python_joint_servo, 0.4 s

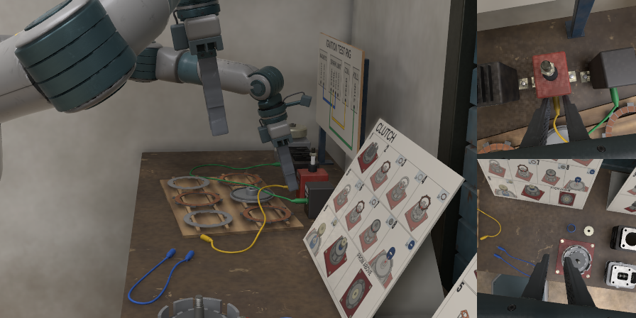R joints 122 64 -89 122 -71 104 -111, 478 -349 328, 17 -3 -99, -16 -99 0, 28. L joints 86 29 -93 74 79 -72 37, 794 193 45, 27 -5 -96, -17 -99 0, 25. Torso joints 641. Base. Camera 232 -1371 561, 25 93 -26, 97 -26 1
right.servo_j([2.126, 1.112, -1.553, 2.125, -1.246, 1.810, -1.937])
right.gripper.move(0.028)
left.servo_j([1.510, 0.509, -1.624, 1.290, 1.375, -1.249, 0.651])
left.gripper.move(0.025)
torso.move(0.641)
base.move(0.000, 0.000, 0.000)

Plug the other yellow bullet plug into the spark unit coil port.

right.servo_j([2.127, 1.113, -1.552, 2.127, -1.245, 1.811, -1.935])
left.servo_j([1.540, 0.538, -1.610, 1.354, 1.390, -1.281, 0.644])
left.gripper.move(0.028)
